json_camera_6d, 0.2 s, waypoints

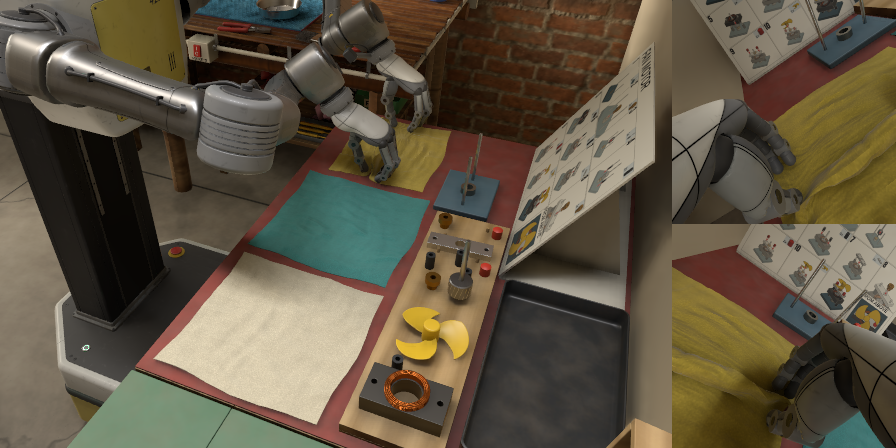R 74 -112 1189, 5 75 66, 92 22 -32, 21, tips 16 33 133, 25 70 135, 7 70 135, -11 71 131. L 149 -224 1328, -1 82 57, -92 -23 32, 25, tips 15 -30 134, 25 -71 135, 6 -71 135, -12 -72 131. Base. Camera 677, 1 -78 -63
{"right": {"position": [0.074, -0.112, 1.189], "rotation": [0.386, -0.628, 0.676, 0.921, 0.225, -0.317], "gripper": 0.021, "thumb": [0.016, 0.033, 0.133], "index": [0.025, 0.070, 0.135], "middle": [0.007, 0.070, 0.135], "ring": [-0.011, 0.071, 0.131]}, "left": {"position": [0.149, -0.224, 1.328], "rotation": [-0.388, 0.519, -0.761, -0.922, -0.226, 0.316], "gripper": 0.025, "thumb": [0.015, -0.030, 0.134], "index": [0.025, -0.071, 0.135], "middle": [0.006, -0.071, 0.135], "ring": [-0.012, -0.072, 0.131]}, "base": [0.000, 0.000, 0.000]}

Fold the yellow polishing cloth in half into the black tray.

{"right": {"position": [0.073, -0.109, 1.192], "rotation": [0.386, -0.627, 0.677, 0.922, 0.228, -0.314], "gripper": 0.033, "thumb": [0.014, 0.021, 0.135], "index": [0.025, 0.071, 0.135], "middle": [0.007, 0.070, 0.135], "ring": [-0.011, 0.070, 0.131]}, "left": {"position": [0.146, -0.222, 1.332], "rotation": [-0.388, 0.518, -0.763, -0.922, -0.228, 0.314], "gripper": 0.044, "thumb": [0.013, -0.015, 0.136], "index": [0.025, -0.074, 0.135], "middle": [0.006, -0.081, 0.137], "ring": [-0.012, -0.075, 0.131]}, "base": [0.000, 0.000, 0.000]}
